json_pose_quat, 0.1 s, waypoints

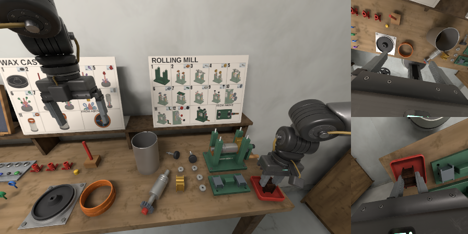R 393 -379 39, 0 0 -100, 15 99 0, 30. L 486 226 293, 0 0 -100, 0 -100 0, 110. Base. Camera 140 -9 498, 85 -8 -52, -10 -100 0
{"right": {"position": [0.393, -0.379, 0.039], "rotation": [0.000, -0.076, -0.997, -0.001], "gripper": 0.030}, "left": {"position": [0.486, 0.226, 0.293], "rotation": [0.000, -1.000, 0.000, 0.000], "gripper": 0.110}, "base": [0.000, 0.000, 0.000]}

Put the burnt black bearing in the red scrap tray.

{"right": {"position": [0.393, -0.379, 0.036], "gripper": 0.043}, "left": {"position": [0.486, 0.227, 0.293]}, "base": [0.000, 0.000, 0.001]}
